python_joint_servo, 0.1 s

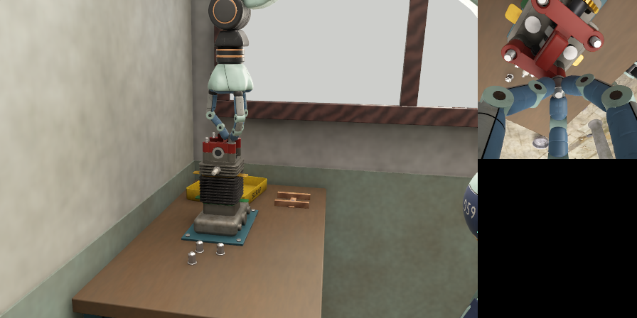R joints 13 39 80 1 56 170, 562 -138 233, -1 -1 -100, -100 7 1, 8, tips 0 -11 147, 12 6 147, -10 7 146. Torso joints 299. Base. Camera 520 792 411, 2 -97 -25, -100 -3 1
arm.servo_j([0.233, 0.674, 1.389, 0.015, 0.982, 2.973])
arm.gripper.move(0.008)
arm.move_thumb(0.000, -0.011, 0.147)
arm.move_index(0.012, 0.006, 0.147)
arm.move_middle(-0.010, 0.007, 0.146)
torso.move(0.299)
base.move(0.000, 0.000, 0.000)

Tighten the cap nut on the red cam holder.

arm.servo_j([0.233, 0.675, 1.389, 0.015, 0.982, 2.973])
arm.gripper.move(0.010)
arm.move_thumb(0.000, -0.013, 0.147)
arm.move_index(0.014, 0.007, 0.147)
arm.move_middle(-0.012, 0.009, 0.146)
